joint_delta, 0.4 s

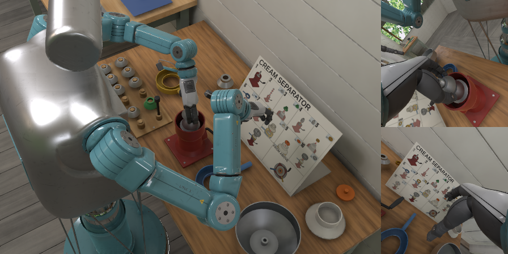R joints 45 36 -32 125 32 -103 45, 480 -207 290, 0 0 -100, 100 0 0, 96, tips 15 -12 123, 21 106 124, 4 106 125. L joints 62 26 -71 100 85 -69 -42, 387 6 189, 0 -1 -100, 27 96 -1, 53, tips 16 -12 125, 21 -79 125, 4 -80 125. Torso joints 342. Base. Camera -68 -804 1333, 30 53 -80, 86 -51 -1

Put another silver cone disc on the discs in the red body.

L470494487470481525467485t500497499i500501500m500502500 B500500500
